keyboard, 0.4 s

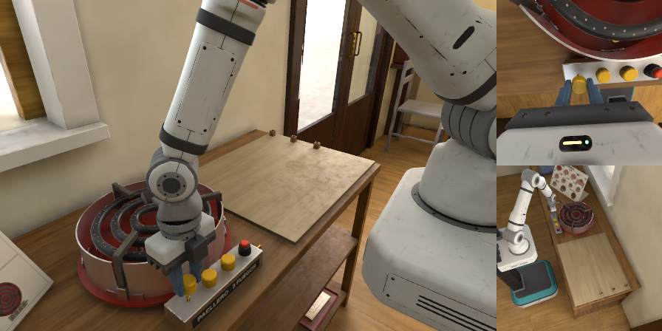R -108 441 403, 0 100 0, 62 0 78, 29. Base. Camera 535, 0 46 89, 100 0 0

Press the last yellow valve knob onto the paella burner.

> a1 f10 s1 x29
